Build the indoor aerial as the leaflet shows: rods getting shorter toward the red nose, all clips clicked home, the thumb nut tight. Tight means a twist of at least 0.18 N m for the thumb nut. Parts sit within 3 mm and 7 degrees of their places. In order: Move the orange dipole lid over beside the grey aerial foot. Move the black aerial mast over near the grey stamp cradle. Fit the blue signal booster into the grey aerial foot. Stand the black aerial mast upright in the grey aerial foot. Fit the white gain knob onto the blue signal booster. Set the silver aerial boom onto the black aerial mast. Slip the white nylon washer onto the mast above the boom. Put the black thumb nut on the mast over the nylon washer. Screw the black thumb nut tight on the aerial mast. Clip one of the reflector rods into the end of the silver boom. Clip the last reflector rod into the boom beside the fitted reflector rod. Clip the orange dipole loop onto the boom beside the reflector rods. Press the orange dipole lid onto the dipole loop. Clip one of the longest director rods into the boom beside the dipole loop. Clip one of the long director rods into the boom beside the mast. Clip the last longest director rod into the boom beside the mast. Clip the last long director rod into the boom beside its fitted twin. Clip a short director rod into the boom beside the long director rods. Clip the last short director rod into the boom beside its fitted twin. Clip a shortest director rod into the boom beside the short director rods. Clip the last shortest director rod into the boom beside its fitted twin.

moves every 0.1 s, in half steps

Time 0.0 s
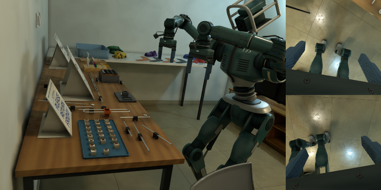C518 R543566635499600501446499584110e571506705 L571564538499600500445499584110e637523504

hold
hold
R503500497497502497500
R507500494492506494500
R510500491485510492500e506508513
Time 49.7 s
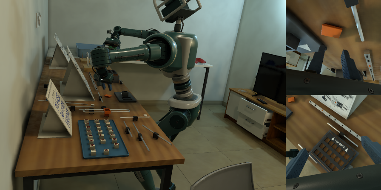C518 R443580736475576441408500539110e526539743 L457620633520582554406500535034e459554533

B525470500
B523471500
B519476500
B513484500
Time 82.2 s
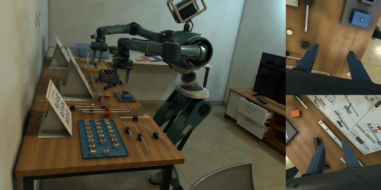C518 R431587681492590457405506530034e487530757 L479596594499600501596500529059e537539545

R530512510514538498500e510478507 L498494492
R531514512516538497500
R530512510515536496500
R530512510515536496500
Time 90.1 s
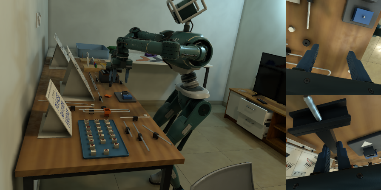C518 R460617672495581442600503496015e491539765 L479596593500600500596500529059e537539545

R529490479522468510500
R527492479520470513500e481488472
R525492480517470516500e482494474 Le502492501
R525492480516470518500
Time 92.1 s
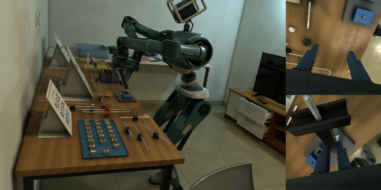C518 R484608649468593483533528590015e477520718 L479596593500600500596500529059e537538545

R522490477514470521500
R522488477514470521500
R522488477514470521500
R524490474513470521500
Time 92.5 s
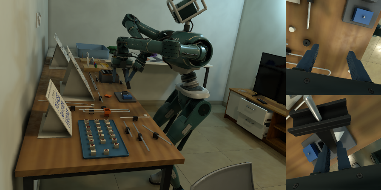C518 R489606644456588485506520598015e479516706 L479596593500600500596500529059e537538545

R523490472511470522500
R523490472507470523500e521482444
R523490472502470522500e522484448
R522494475498470521500
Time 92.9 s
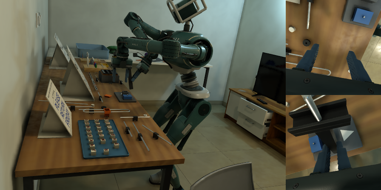C518 R494604639447582479484515598015e484513694 L479596593500600500596500529059e537538545

R517494478497474518500
R511498486498484509500
hold
hold
hold
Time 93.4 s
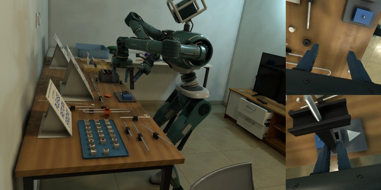C518 R496603635444577471471514595015e485513690 L479596593500600500596500529059e537538545

R486500496498502501500
R473502493498504501500
R462504490498506501500
R457506490e497502511
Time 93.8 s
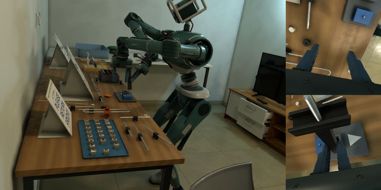C518 R491604634443577472473515595015e484514692 L479596593500600500596500529059e537538545

R464510492500504500500
R477512494
R491512496
R498508499
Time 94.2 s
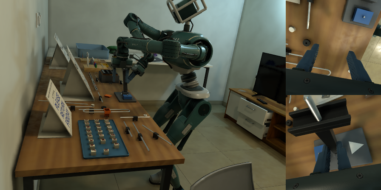C518 R486606633442577473475515596015e483515692 L479596593500600500596500529059e537538545

R502508499
R500508500
R497506503
R495502504
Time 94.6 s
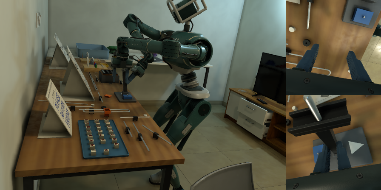C518 R486608633442577473475515596015e483516692 L479596593500600500596500529059e537538545

R496502501504500507500
R501504498511500516500
R505506494514500521500
R507506494514500521500e519516444
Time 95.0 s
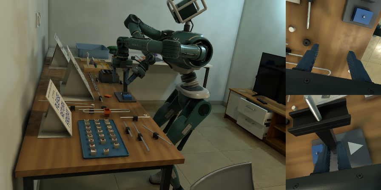C518 R486608632437574477473508596015e485517686 L479596593500600500596500529059e537538545

R505504494510500514500e511514466
hold
R499500498501500502500
hold
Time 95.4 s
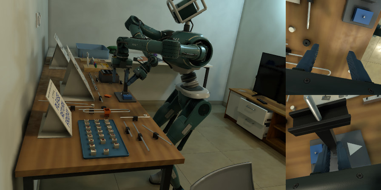C518 R487609632433571480473502596015e486519681 L479596593500600500596500529059e537538545

hold
R498510501e494514500
R500520500e489530499
R500526500e487538500
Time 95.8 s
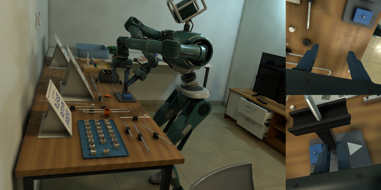C518 R487611632432571480473502596015e485521681 L479596593500600500596500529059e537538545

R500524500e488536501
R500516500e490530503
R500510500e490524507
R500506500e490522509
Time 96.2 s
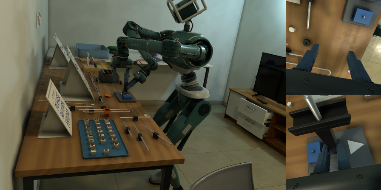C518 R487615632432571480473501596015e483528682 L479596593500600500596500529059e537538545

R500506500e490520509
hold
hold
hold
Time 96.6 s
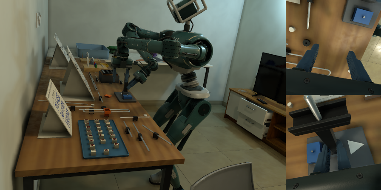C518 R487615632432570480473501596015e482530683 L479596593500600500596500529059e537538545

R498510499
R498514499
R495518497
R493524498
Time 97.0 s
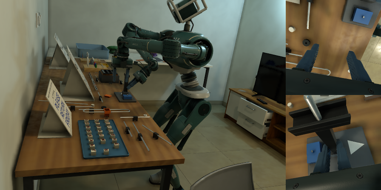C518 R487615632431570480473501596015e482531683 L479595593500600499596500529059e537538545

R493526498
R493528498
R493526496501500496500
hold
R493520498
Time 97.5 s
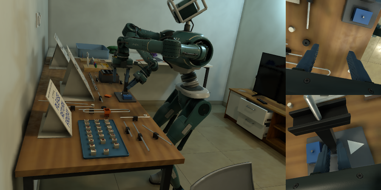C518 R487615632431569480474501596015e482531683 L480595593500600499596500529059e537538545

R495512497
R498508499
R499504498
hold
R499502498
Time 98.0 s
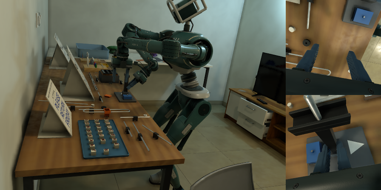C518 R487615632431570480473501596015e482531683 L479596593500600500596500529059e537538545

hold
hold
R499504498501500496510
hold
hold
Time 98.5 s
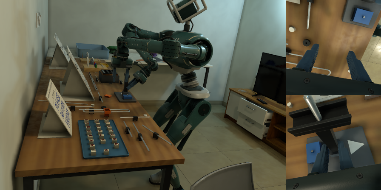C518 R487615632432570480474501596024e482531683 L479596593500600500596500529059e537538545

hold
hold
hold
R516488506 L491506496503488503477
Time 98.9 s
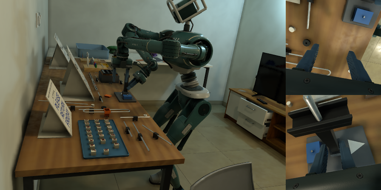C518 R487615632432571480474502596025e482531683 L479596593500600500596500529059e537538545

R533474513 L482512495504476507500
R547462524501500496500e505472503 L475516493505466509500
R544456537503500489500 L473516493505464511500
R520464553508500479500 L474516491507464510500
